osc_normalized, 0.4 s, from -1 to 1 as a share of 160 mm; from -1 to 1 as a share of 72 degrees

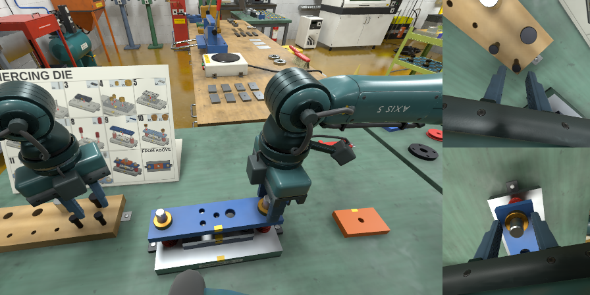R 318 -128 108, 0 0 -100, -100 -1 0, 45. L 371 206 90, 1 1 -100, 49 -87 0, 31. Base. Head -8 40. Camera 113 -12 426, 76 -11 -64, -14 -99 0

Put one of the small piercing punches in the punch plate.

[-0.001, -0.059, 0.252, -0.004, 0.000, -0.107, 0.18, -0.001, -0.004, -0.155, 0.000, 0.000, 0.000, 1.00, 0.000, 0.000, 0.000, 0.000, 0.000]
